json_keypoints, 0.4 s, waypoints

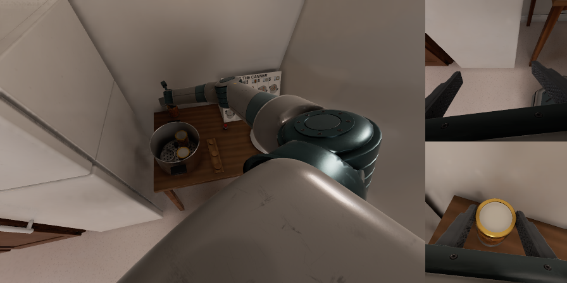R 867 -411 923, 65 -28 -70, -38 -92 1, 72. L 316 374 921, 61 -27 -75, -40 -92 0, 128. Base. Head -44 56. Camera 107 -51 1635, 40 -39 -83, -70 -71 0
{"right": {"points": [788.1, -377.8, 1007.1, 884.3, -369.0, 922.4, 849.0, -453.5, 923.2]}, "left": {"points": [242.3, 405.5, 1010.0, 285.9, 305.8, 920.3, 345.5, 441.3, 920.7]}, "base": [0.0, 0.0, 0.000], "head": [-0.775, 0.974]}

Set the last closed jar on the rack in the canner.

{"right": {"points": [709.9, -320.7, 1134.8, 802.9, -300.2, 1051.3, 784.5, -379.6, 1051.1]}, "left": {"points": [241.3, 405.5, 1010.0, 285.0, 305.9, 920.3, 344.5, 441.4, 920.9]}, "base": [-0.1, 0.0, 0.000]}
